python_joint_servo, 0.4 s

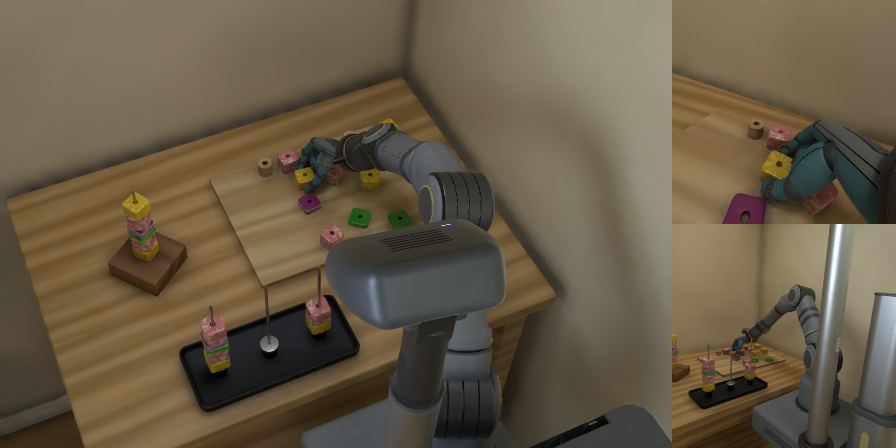R joints 25 41 15 88 54 25 -44, 624 -17 31, 6 50 -86, 99 -12 0, 23, tips 12 15 105, 12 64 106, 5 36 62. Torso joints 455. Base. Camera -440 434 1368, 56 -27 -79, -41 -91 2
arm.servo_j([0.432, 0.721, 0.258, 1.538, 0.946, 0.440, -0.771])
arm.gripper.move(0.023)
arm.move_thumb(0.012, 0.015, 0.105)
arm.move_index(0.012, 0.064, 0.106)
arm.move_middle(0.005, 0.036, 0.062)
torso.move(0.455)
base.move(0.000, 0.000, 0.000)

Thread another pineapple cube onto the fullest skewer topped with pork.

arm.servo_j([0.433, 0.721, 0.259, 1.539, 0.947, 0.439, -0.772])
arm.gripper.move(0.003)
arm.move_thumb(0.012, 0.021, 0.105)
arm.move_index(0.012, 0.056, 0.106)
